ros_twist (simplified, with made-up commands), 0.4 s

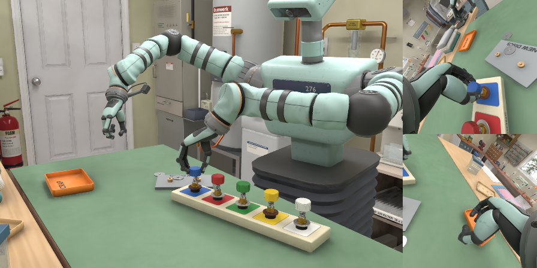R 528 -352 980, -5 17 -98, 96 29 0, 14, tips 15 20 90, 14 58 91, 5 36 63. L 497 -74 945, 0 1 -100, -62 78 0, 21, tips 13 -23 104, 21 -56 106, 6 -57 105. Base. Camera 1191 576 1263, -72 -65 -23, -67 74 0

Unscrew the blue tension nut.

right_twist: {linear: {x: 0.000, y: 0.000, z: 0.000}, angular: {x: 0.00, y: 0.00, z: 0.00}}
right_gripper: {position: 0.014}
right_thumb: {thumb_x: 0.000, thumb_y: 0.000, thumb_z: 0.000}
right_index: {index_x: 0.000, index_y: 0.000, index_z: 0.000}
right_middle: {middle_x: 0.000, middle_y: 0.000, middle_z: 0.000}
left_twist: {linear: {x: 0.003, y: -0.001, z: 0.000}, angular: {x: -0.02, y: -0.01, z: 2.00}}
left_gripper: {position: 0.006}
left_thumb: {thumb_x: 0.000, thumb_y: 0.000, thumb_z: 0.000}
left_index: {index_x: 0.000, index_y: 0.000, index_z: 0.000}
left_middle: {middle_x: 0.000, middle_y: 0.000, middle_z: 0.000}
cmd_vel: {linear: {x: 0.000, y: 0.000}, angular: {z: 0.000}}
